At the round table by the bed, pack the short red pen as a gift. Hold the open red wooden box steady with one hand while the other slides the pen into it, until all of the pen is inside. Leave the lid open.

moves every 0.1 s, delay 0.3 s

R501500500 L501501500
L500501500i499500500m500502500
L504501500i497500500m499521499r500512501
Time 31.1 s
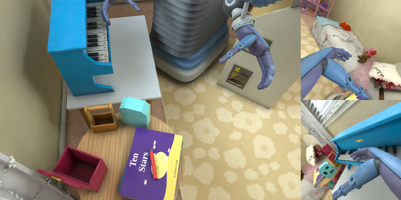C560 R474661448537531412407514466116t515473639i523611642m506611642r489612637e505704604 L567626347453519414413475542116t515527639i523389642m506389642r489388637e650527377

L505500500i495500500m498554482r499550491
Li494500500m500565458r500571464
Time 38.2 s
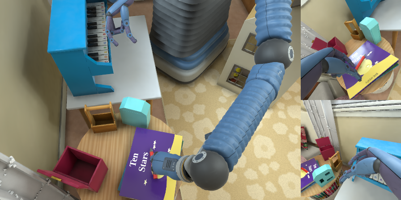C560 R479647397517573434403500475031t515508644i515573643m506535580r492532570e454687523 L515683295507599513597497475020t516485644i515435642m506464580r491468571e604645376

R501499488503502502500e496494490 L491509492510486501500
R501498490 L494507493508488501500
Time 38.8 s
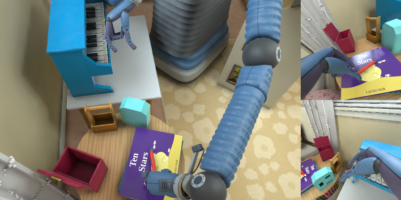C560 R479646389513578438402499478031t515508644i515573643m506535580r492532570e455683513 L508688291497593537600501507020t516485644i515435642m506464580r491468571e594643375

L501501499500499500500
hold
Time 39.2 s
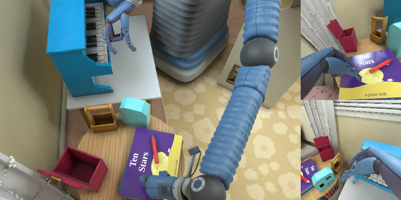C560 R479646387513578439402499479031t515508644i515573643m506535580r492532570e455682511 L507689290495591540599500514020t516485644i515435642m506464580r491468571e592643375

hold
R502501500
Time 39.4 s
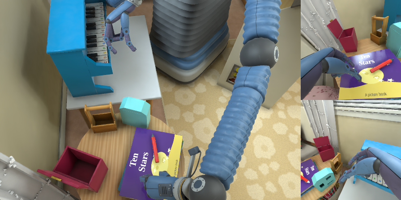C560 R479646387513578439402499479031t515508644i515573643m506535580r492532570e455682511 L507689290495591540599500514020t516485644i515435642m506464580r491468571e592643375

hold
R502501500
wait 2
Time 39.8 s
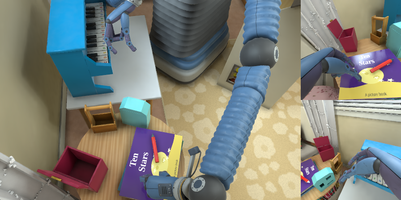C560 R479646387513578439402499479031t515508644i515573643m506535580r492532570e456682511 L507689290495591540599500514020t516485644i515435642m506464580r491468571e592643375

R505502497498504497500t499500500i500501500 L502502505
R509503495495507493500t499496500i500505500 L502502510
R511504493493510490500t499496499 L502504513
R511504492492511488500e527513503 L502503515
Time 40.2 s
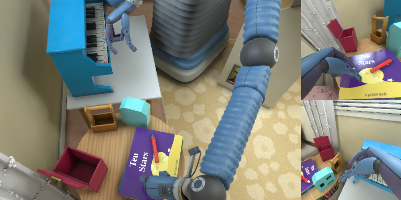C560 R479646387513578439402499479031t515508644i515573643m506535580r492532570e456682511 L507689290495591540599500514020t516485644i515435642m506464580r491468571e592643375

R510504491491512488500e527512503 L502505516
R509504492491513488500t500499500e516507503 L502505515
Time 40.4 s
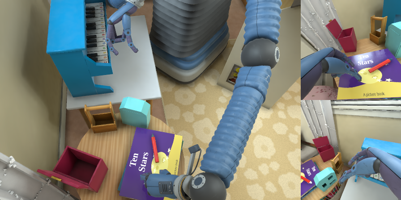C560 R481647386514575436401504484033t515507644i515575643m506535580r492532570e460684510 L507690292495591540599499514020t516485644i515435642m506464580r491468571e595645376

R508503493492513488500e506503502 L502507515
R506502493492512488500e499500502 L502507514
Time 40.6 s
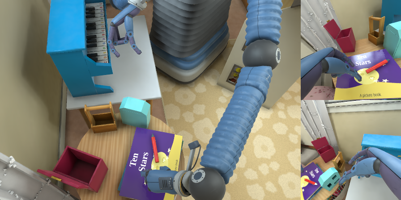C560 R483647384515570430401512491036t515505643i515578643m506534580r492532570e466686510 L508690295495591540599500514020t516485644i515435642m506464580r491468571e597648377

R505503493491512489500e498501502 L501510513
R504502493491513489500e496500501 L501511512
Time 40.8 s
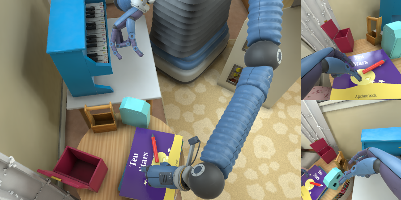C560 R485648381514564424402521499036t515505643i515578643m506534580r492532570e471688510 L508691298495592540599500514020t516485644i515435642m506464580r491468571e600651379

R503502494492513489500e498500500 L501513510
R501500494492513489500e496498500 L501513508
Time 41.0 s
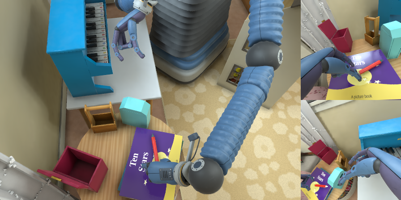C560 R486648380512558420405529507037t515504643i515578643m506534580r492532570e471688509 L508693301495592540599500514020t516485644i515435642m506464580r491468571e602653381

R500502495492513489500e496499501 L500512506
R499502495492513489500e494498501 L500510504
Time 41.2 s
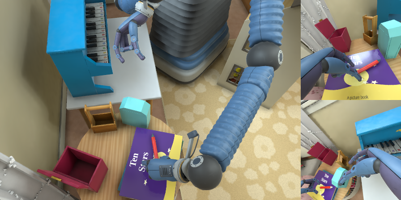C560 R486648378509552415408538513037t515504643i515578643m506534580r492532570e471688509 L508695304495591540599500514020t516485644i515435642m506464580r491468571e604656383

R499502495491513489500e495499501 L500508502
R498501496491513490500e494498500 L501505501
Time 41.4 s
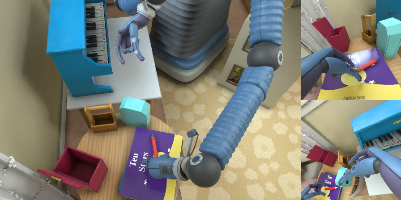C560 R486647376504546411414546520037t515504643i515578643m506534580r492532570e471687508 L508698306495591540599500514020t516485644i515435642m506464580r491468571e605657384

R496503497492513490500e495499501 L501505501
R495502496492513490500e496499500 L501505501500499500500
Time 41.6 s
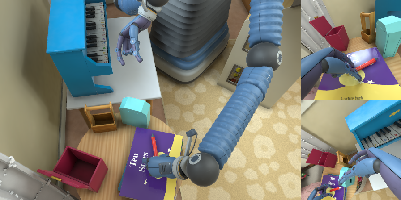C560 R485648375499540408420555525037t515504643i515578643m506534580r492532570e471686507 L508700307495591540599500514020t516485644i515435642m506464580r491468571e605658385

R496502497493512491500e502502501 Lt498497500
R497502498495509494500e511506503 Li499498500
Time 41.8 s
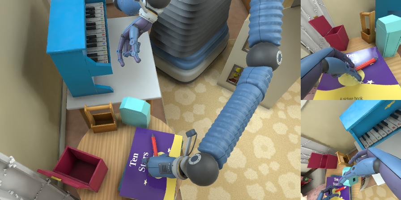C560 R484647374493534406427562528037t515504643i515578643m506534580r492532570e470686507 L508700307494591540599500514020t516485644i515435642m506464580r491468571e605658385

R499501499497505497500
Lt498496500i499498501
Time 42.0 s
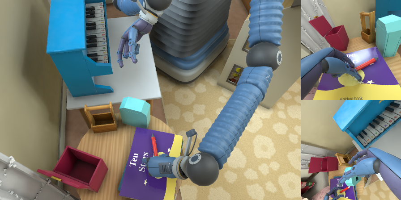C560 R483647373486529405435569531037t515504643i515578643m506534580r492532570e470685506 L508700307494591540599500515020t516485644i515435642m506464580r491468571e605659385

Lt499496500i500501500m501501500
Lt500492501i501506499m501501497r500500497
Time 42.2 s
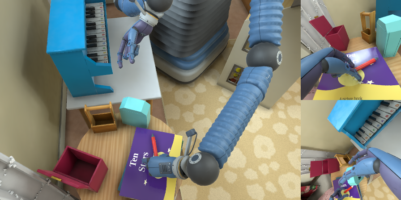C560 R482648373481526405441574532037t515504643i515578643m506534580r492532570e472686506 L508700307494591540599500515020t516485644i515435642m506464580r491468571e605659385

Lt500488501i501510498m500500496r500500496
Lt499489501m500500496r500500496
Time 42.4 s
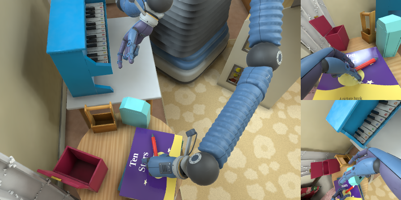C560 R481648373479525405442575532037t515504643i515578643m506534580r492532570e474687506 L508700307494591540599500515020t515484644i515435642m506464580r491468571e605659385

Li500502499m500500496r500499496
R501500499 Lt498501499i499491502m500501501r500500504
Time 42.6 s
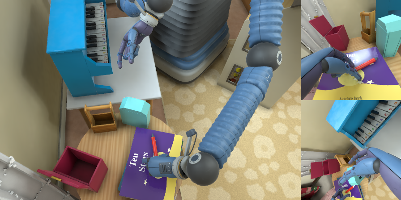C560 R481648373479525405442575532037t515504643i515578643m506534580r492532570e474687506 L508700307494591540599500515017t516483645i516438641m506464579r491468569e605659385

hold
Lt497501500
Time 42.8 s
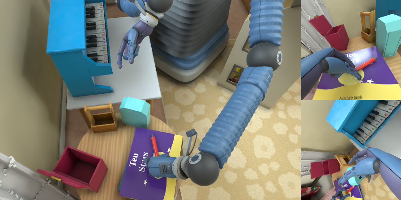C560 R481648373479525405442575532037t515504643i515578643m506534580r492532570e474687506 L508700307494591540599500515013t516482645i516444640m506464577r491468566e605659385

R501500500 Li499495502
Li499495502m501501501
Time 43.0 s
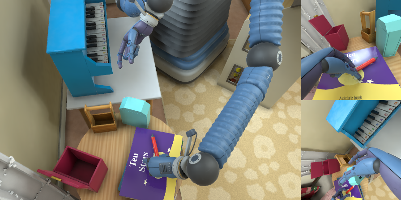C560 R481647373479525405442575532037t515504643i515578643m506534580r492532570e474687506 L508700307495591540599499515016t516483644i516439641m506464578r491468568e605659385

R499498493500501499500 Lt498496500i499500501m501502502
R497494482500503498500e509496488 Lt499495500i500502501
R493491469500504498500e516490477 Li500503501
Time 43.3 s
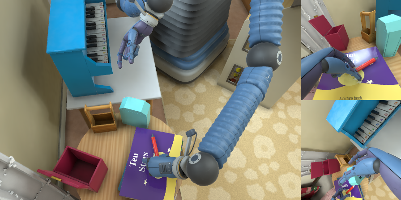C560 R481647373479525405442575532037t515504643i515578643m506534580r492532570e474687506 L508700307494591540599500515018t516484644i516438641m506464578r491468571e605659385

R489490459501506498500e519484468 Lt499495500i500504501
R484492454503507499500 Lt498495500i499504500
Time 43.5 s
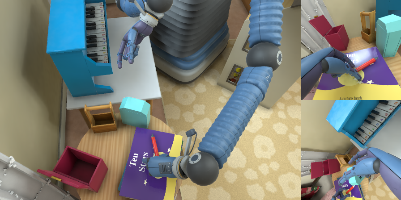C560 R481647372479525406443575533037t515504643i515578643m506534580r492532570e474686505 L508700307494591540599500515018t516484644i515438641m506464579r491468571e605659385

R479496453505507500500 Lt498495500i499505500
R474501454506506501500e497470466 Lt498495500i500505500
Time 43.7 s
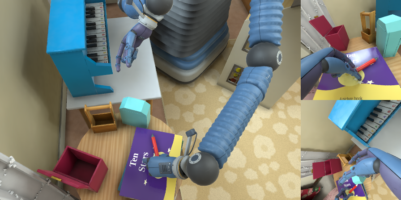C560 R479645366477526406445576534037t515504643i515578643m506534580r492532570e478684499 L508700307494591540599500515016t516483644i515439642m507464579r491468571e605659385

R472504456507504502500e490468469 L502505501t498495500i500505500
R469507459508503502500e485467472 Lt498495500i500506500
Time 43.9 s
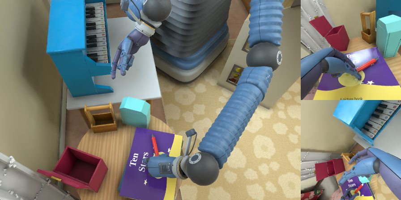C560 R476643356472528408448576539037t515504643i515578643m506534580r492532570e482679491 L508700307494591540599501515014t517481645i515440642m507464579r491468571e605659385

R466509462508503502500e482465474 Li500506500
R470510463509500503500e477463476 Lt498495500i500506500
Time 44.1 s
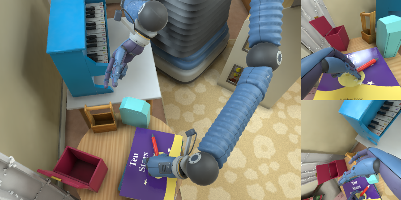C560 R470644346468532411449574544037t515504643i515578643m506534580r492532570e482672483 L507700307493591540599501515012t517480645i515442642m507464579r491468571e605659385

R479512462511495505500e472458477 Li500506500
R487514463513490506500e470456479 Li500506500
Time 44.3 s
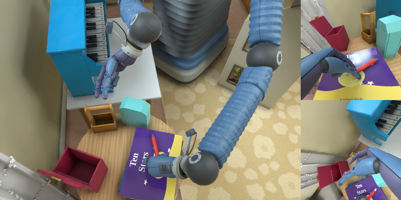C560 R463645337466536413449570550037t515504643i515578643m506534580r492532570e480665476 L507700307493591540599501515010t517479645i515444643m507464579r491468571e605659385

R493514467513487505500e472457482 Lt498496500i500506500
R494516472513486505500e475460486 Lt498498500i500503498
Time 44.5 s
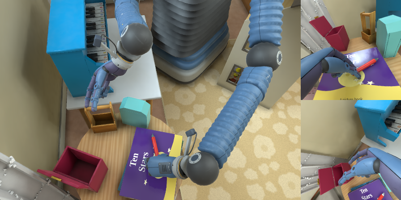C560 R456647330464541416448566554037t515504643i515578643m506534580r492532570e476656470 L508700307493591540599501515008t517478645i515447643m507464579r491468571e605659385

R491517476513486504500e478462488 L503506501t498493500i501507496m500501499r500500498
R487516481512486504500e481465490 Lt499487500i502511494m500501496r500500496
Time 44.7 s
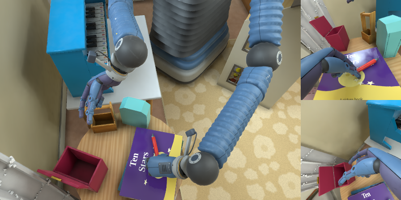C560 R454651322467547418442559557037t515504643i515578643m506534580r492532570e471647465 L507700307493591540599501515006t517478645i515449643m507464579r491468571e605659385

R485514485512485504500e484470493 Lt499484500i502512495m500500496
R484513488512485504500e487473494 Lt499485500m500500496r500500496
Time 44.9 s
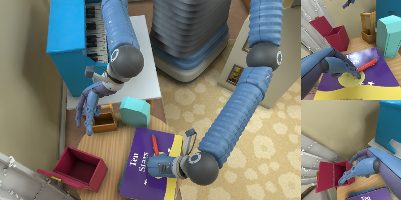C560 R453654316474553420434551556037t515504643i515578643m506534580r492532570e467638461 L507700307493591540599501515006t517478645i515450643m507464579r491468571e605659385

R484514490512485503500e488477496 Lt499486500m500500496r500499496
R483511492511485503500e488479497 Lm500500496
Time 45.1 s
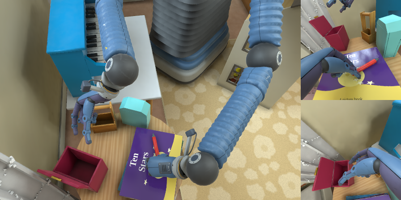C560 R450658311480560423428544553037t515504643i515578643m506534580r492532570e464630458 L508700307494591540599500515005t517478645i516451641m506464578r491468568e605659385

R483510494510485504500e489481498 Lm500500496r500499497
R482508495510485504500e490479498 Lm500500496r500499497
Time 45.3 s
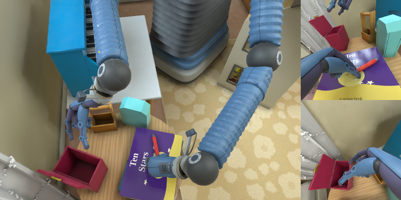C560 R447661309486566426421537548037t515504643i515578643m506534580r492532570e463623456 L508700307494591540599500515004t517477645i516451642m506463576r491468566e605659385

R480508497510484504500e489480498
R480506498509485504500e490482499 Lt499487500m501500496r500499497
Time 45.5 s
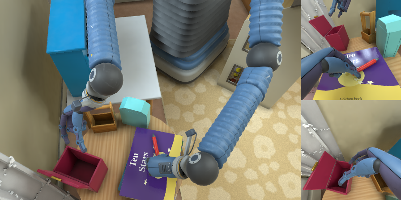C560 R444664307492572431415532542037t515504643i515578643m506534580r492532570e461619455 L508700307494591540599500515005t517477645i516451642m506463574r491467563e605659385

R482505499508487504500e493485499
R486502499506490503500e495489499
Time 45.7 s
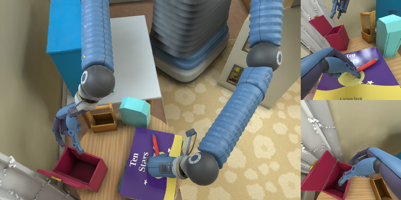C560 R440666306497576435410526535037t515504643i515578643m506534580r492532570e460614454 L508700307494591540599500515005t517477645i516451642m506463572r491467561e605659385

R488502499504492502500e495495500 Lm500500496r500498499
R492501499503495501500
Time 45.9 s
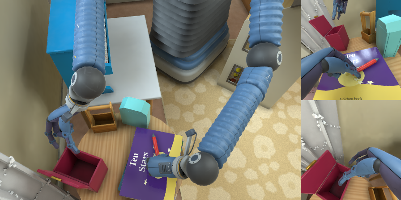C560 R436668306502581441406521526037t515504643i515578643m506534580r492532570e459610453 L508700307494591540599500515005t517477645i516451642m506463571r491466560e605659385

R497501500
hold
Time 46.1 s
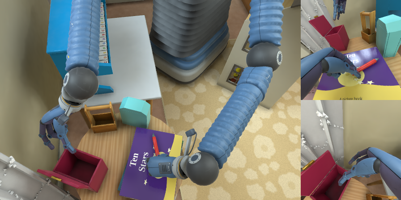C560 R433669306505583445404518519037t515504643i515578643m506534580r492532570e459607452 L508700307494591540599500515005t517477645i516451642m507463570r491466559e605659385

hold
hold
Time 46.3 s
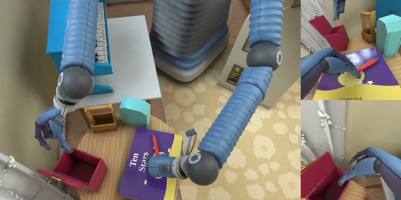C560 R431669306506585447403517516037t515504643i515578643m506534580r492532570e459606452 L508700307494591540599500515005t517477645i516451642m507463569r491464558e605659385

Li500511496m500500497
hold
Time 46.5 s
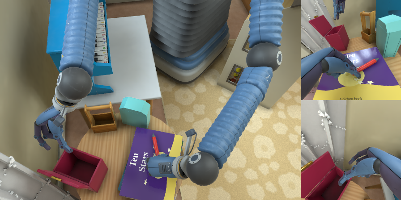C560 R430669306506585448403517515037t515504643i515578643m506534580r492532570e459606452 L508700307494591540599500515005t517477645i516451642m507463568r491464558e605659385

R501502500
hold
hold
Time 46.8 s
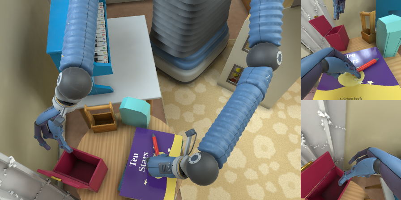C560 R430669306506585448403517516037t515504643i515578643m506534580r492532570e459606452 L508700307494591540599500515005t517477645i516451642m506463568r491464558e605659385

R501500500
hold
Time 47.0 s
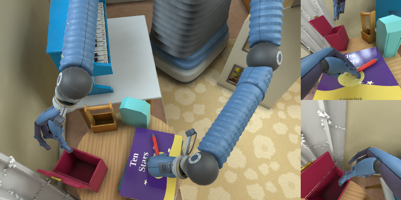C560 R430669306506585448403517516037t515504643i515578643m506534580r492532570e459606452 L508700307494591540599500515005t517477645i515451642m506463567r491464558e605659385

hold
hold
hold
